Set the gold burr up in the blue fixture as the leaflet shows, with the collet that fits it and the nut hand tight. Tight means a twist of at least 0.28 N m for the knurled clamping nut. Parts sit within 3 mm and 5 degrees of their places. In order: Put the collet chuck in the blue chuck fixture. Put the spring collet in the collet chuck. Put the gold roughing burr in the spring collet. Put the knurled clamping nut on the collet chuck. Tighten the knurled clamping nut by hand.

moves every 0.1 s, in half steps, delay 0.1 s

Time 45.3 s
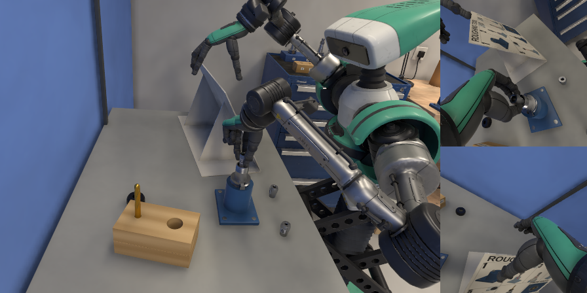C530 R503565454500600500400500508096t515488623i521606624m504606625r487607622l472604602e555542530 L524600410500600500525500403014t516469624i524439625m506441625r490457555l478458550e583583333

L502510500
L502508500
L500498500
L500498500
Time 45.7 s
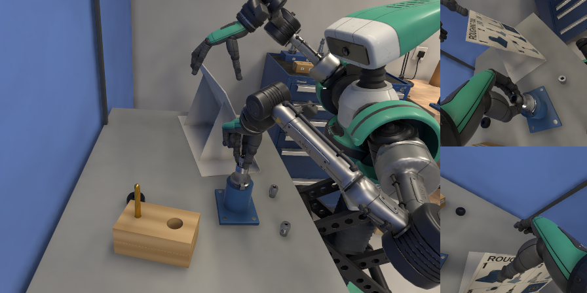C530 R503565454500600500400500508096t515488623i521606624m504606625r487607622l472604602e555542530 L523602410500600500525500403014t516469624i524440625m506442625r490457555l478458550e584582333

hold
hold
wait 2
Lt500485495m500507497
L500498500t500493498i499504499m500503499
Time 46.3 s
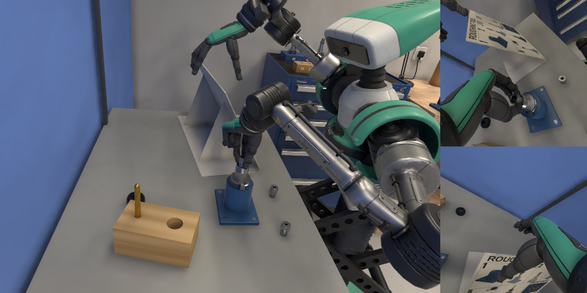C530 R503565454500600500400500508096t515488623i521606624m504606625r487607622l472604602e555542530 L523601410500600500525500403014t516469624i524439625m506441625r490457555l478458550e583583333

Lt500501500i500499500m500499500
hold
L502498500t500501500i500498500m500498500
L502494500t500502500i500498500m500498500
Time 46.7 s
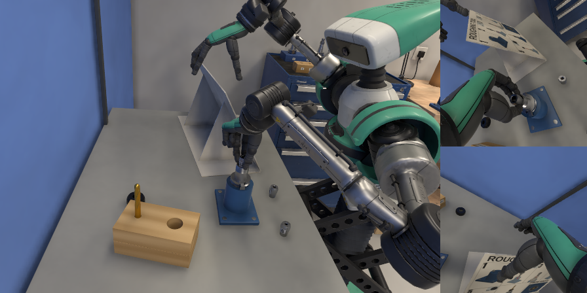C530 R503565454500600500400500508096t515488623i521606624m504606625r487607622l472604602e555542530 L523601410500600500525500403018t516471624i524438626m506440626r490457555l478458550e583583333

L500480500t500503500i500496500m500496500
L497466497500498500500t500510500i500489500m500489500r500501504l500502504
L480462489498492500500t500512500i500487500m500485500l500501503
L458468477498486500500t499508500r500502507l501502506
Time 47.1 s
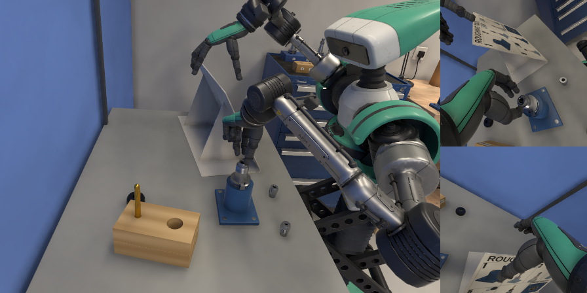C530 R503565454500600500400500508096t515488623i521606624m504606625r487607622l472604602e555542530 L523596409500600500527500404032t516478624i524430626m506432626r490458558l478459552e582583333

L435482461500482500500r500501503l501501503
L421494452500478500500r500500502l500500502
L414500448500478500500r500500502l500500502
L412502447500478502500
